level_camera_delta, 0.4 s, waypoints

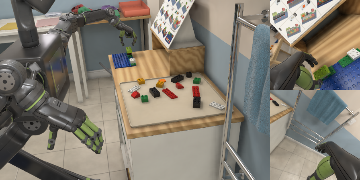R -176 436 560, 0 100 0, 100 0 0, 96, tips 15 -12 123, 21 106 124, 4 106 125, -13 107 122, -28 104 102. L -82 594 1757, 0 100 0, -99 0 -15, 46, tips 15 -16 124, 24 -77 126, 6 -77 125, -10 -40 66, -22 -39 59. Base. Camera 679, -3 47 88, 100 6 0

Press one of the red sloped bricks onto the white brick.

R500500500500500500500 L487499515501500501499t500501500i500500500m500500500r500500500l500500500 B513486501
